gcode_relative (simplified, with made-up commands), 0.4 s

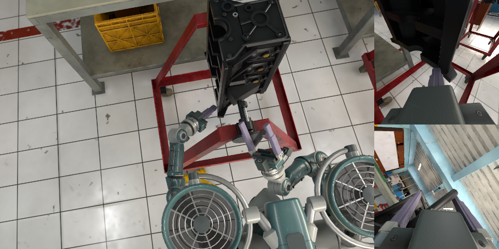R 368 58 880, 73 28 63, -39 -59 71, 80. L 567 129 537, 53 -71 -47, -75 -65 14, 0. Camera 160 241 1690, 30 1 -96, -16 -98 -6

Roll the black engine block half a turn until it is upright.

T1 G91 G1 X0.0 Y9.7 Z-2.5 A-2.9 B-0.1 C0.1 S80.0
T2 G91 G1 X0.5 Y-10.3 Z-1.7 A0.4 B0.5 C-1.3 S0.0
